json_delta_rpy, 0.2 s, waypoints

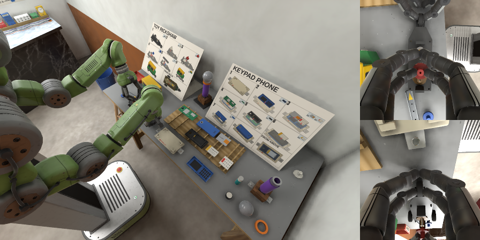R 439 -31 26, 0 31 -95, -100 1 0, 0, tips 18 -7 146, 18 6 146, -18 11 146, -18 -13 147. L 438 94 87, 1 -43 -90, -100 -1 0, 0, tips 18 5 146, 18 -8 146, -18 -11 146, -18 14 145. Base. Camera 255 -529 721, 35 47 -81, 79 -61 -1

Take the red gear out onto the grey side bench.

{"right": {"position": {"x": 0.1, "y": -0.2, "z": -1.5}, "rotation": {"roll": -0.2, "pitch": 0.0, "yaw": 0.0}, "thumb": {"thumb_x": 0.0, "thumb_y": 2.9, "thumb_z": -1.0}, "index": {"index_x": 0.0, "index_y": -3.2, "index_z": -2.1}, "middle": {"middle_x": 0.0, "middle_y": -6.0, "middle_z": -2.0}, "ring": {"ring_x": 0.0, "ring_y": 5.5, "ring_z": -1.9}}, "left": {"position": {"x": 0.3, "y": -0.6, "z": 8.4}, "rotation": {"roll": 0.0, "pitch": 0.1, "yaw": -0.1}, "thumb": {"thumb_x": 0.0, "thumb_y": -2.2, "thumb_z": -1.0}, "index": {"index_x": 0.0, "index_y": 3.4, "index_z": -1.5}, "middle": {"middle_x": 0.0, "middle_y": 2.0, "middle_z": -0.4}, "ring": {"ring_x": 0.0, "ring_y": -2.0, "ring_z": -0.7}}, "base": {"forward": -0.1, "left": -0.1, "turn_left": 0.0}}
